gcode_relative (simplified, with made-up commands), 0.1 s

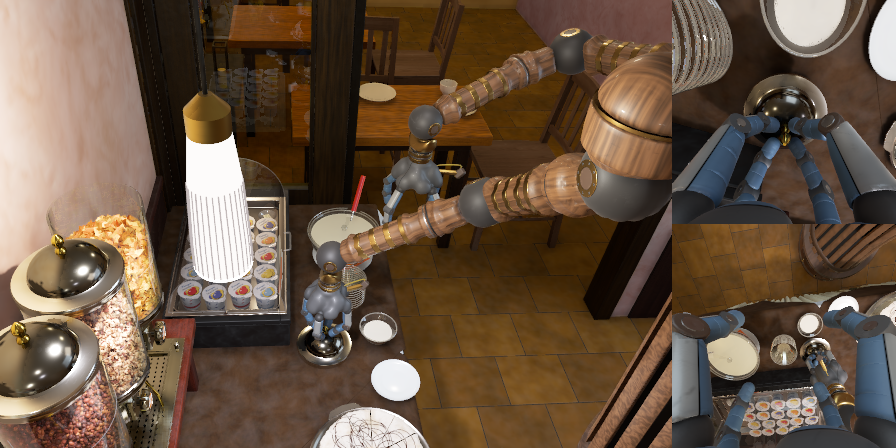R 632 23 387, 0 0 -100, -2 100 0, 149, tips 0 -85 179, 84 0 179, 0 84 179, -84 0 179. L 661 289 77, 3 2 -100, -88 -47 -4, 25, tips 0 22 179, 22 0 179, 0 -23 179, -23 0 179. Camera -150 1010 1372, 57 -52 -64, -65 -76 4

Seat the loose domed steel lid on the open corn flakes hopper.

T2 G91 G1 X0.0 Y0.0 Z0.0 A0.0 B0.0 C0.0 S16.8
T2 M100 (thumb) 0.0 -1.8 -0.1
T2 M100 (middle) 0.0 1.4 0.0
T2 M100 (ring) 1.8 0.0 0.0
